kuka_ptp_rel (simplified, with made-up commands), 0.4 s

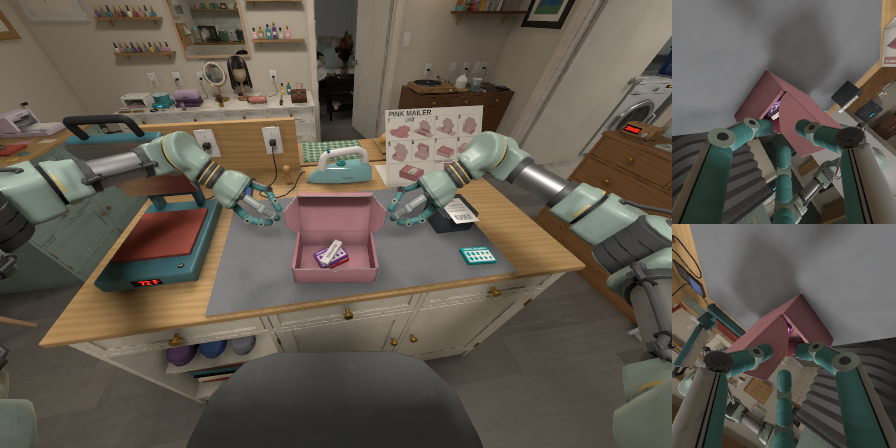R joints 80 47 -72 83 -85 89 -15, 549 -167 1020, -3 72 -69, -94 -26 -23, 31, tips 0 -23 147, 20 12 147, -20 12 146. L joints 98 46 -103 82 -61 73 -21, 553 155 1021, -4 -72 -70, 93 -28 23, 31, tips 0 24 146, 20 -12 146, -20 -12 146. Torso joints 363. Base. Head -1 43. Camera 110 -1 1403, 73 -1 -69, -2 -100 0

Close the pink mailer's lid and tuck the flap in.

R: PTP_REL {A1 1.18, A2 -1.99, A3 -1.36, A4 -4.14, A5 -0.19, A6 3.92, A7 -9.58}
R: GRIP(31.0)
L: PTP_REL {A1 -0.59, A2 -2.48, A3 0.28, A4 -5.12, A5 -0.84, A6 5.91, A7 -10.26}
L: GRIP(29.3)
L: SET_thumb({thumb_x 0.0, thumb_y -0.1, thumb_z 0.0})
L: SET_index({index_x 0.9, index_y -0.4, index_z 0.6})
L: SET_middle({middle_x -0.9, middle_y -0.4, middle_z 0.5})
